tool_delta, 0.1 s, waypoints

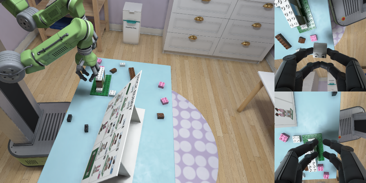R -192 652 655, -1 100 -1, -99 -1 12, 9, tips 18 -11 147, 18 14 147, -18 14 147, -18 -14 147. L -216 610 856, 16 98 13, -93 10 35, 24, tips 18 19 145, 18 -21 146, -18 -4 140, -18 5 140. Base. Camera 1498, 5 75 66, 100 -7 0

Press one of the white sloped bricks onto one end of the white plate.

R441472493501499498491t500513495i500483493m500483493r500517493 L472518496494500506485t501467482i501547471m500528480r500472480 B500501500
